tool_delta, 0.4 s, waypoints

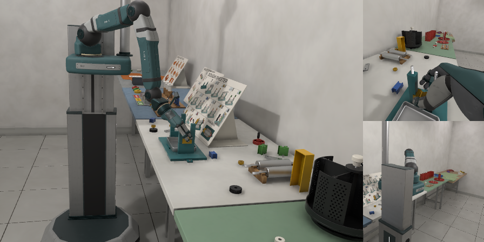R 54 448 1404, 58 80 17, 25 2 -97, 35, tips 15 22 124, 21 72 125, 4 72 125. Base. Camera 1389, 2 26 96, 100 -6 0

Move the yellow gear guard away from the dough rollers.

R545500440500500501528t500482500i500518500m500517500 B500500500
